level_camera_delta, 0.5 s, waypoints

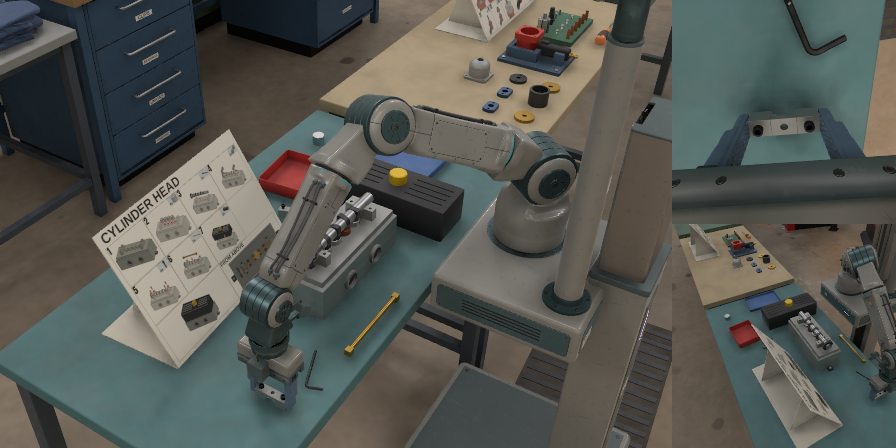R -115 1118 940, 0 100 0, 84 0 -54, 67. Camera 1144, 0 61 79, 100 0 0

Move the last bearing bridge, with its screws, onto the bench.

R500507499500500500490
